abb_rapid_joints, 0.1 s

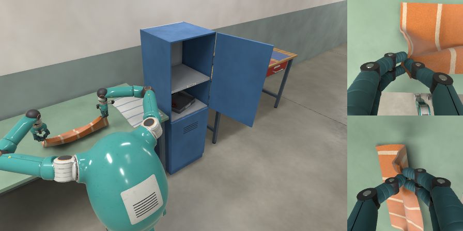R joints 111 59 -75 95 -98 81 63, 606 -143 949, 33 1 -94, -94 1 -33, 0, tips 0 -7 145, 12 4 146, -12 5 147. L joints 92 71 -54 97 -102 87 -45, 602 274 948, 32 1 -95, -3 -100 -2, 0, tips 0 7 145, 12 -5 148, -12 -4 146. Torso joints 410. Base. Camera -774 266 1908, 64 -50 -58, -61 -79 0
T_ROB_R: MoveAbsJ [111.3,59.0,-75.2,95.0,-98.3,80.9,62.6], vmax, fine, tool0;
T_ROB_R: g_MoveTo 0.0;
T_ROB_R: Set_thumb [0.0,-7.0,145.5];
T_ROB_R: Set_index [11.5,4.1,146.3];
T_ROB_R: Set_middle [-11.5,5.1,146.6];
T_ROB_L: MoveAbsJ [92.4,71.5,-53.5,97.3,-102.4,87.3,-45.3], vmax, fine, tool0;
T_ROB_L: g_MoveTo 0.0;
T_ROB_L: Set_thumb [0.0,6.5,145.4];
T_ROB_L: Set_index [11.5,-4.8,147.6];
T_ROB_L: Set_middle [-11.5,-4.5,146.3];
Set_torso [410.3];
Set_base [0.0,0.0,0.0];

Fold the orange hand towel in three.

T_ROB_R: MoveAbsJ [110.0,60.6,-77.1,100.4,-99.0,79.2,66.4], vmax, fine, tool0;
T_ROB_R: Set_thumb [0.0,22.6,125.7];
T_ROB_R: Set_index [11.5,-18.0,133.6];
T_ROB_R: Set_middle [-11.5,-18.2,133.5];
T_ROB_L: MoveAbsJ [89.3,73.2,-53.7,101.8,-101.7,86.3,-42.9], vmax, fine, tool0;
T_ROB_L: Set_thumb [0.0,-7.9,138.2];
T_ROB_L: Set_index [11.5,8.6,141.3];
T_ROB_L: Set_middle [-11.5,5.9,141.1];
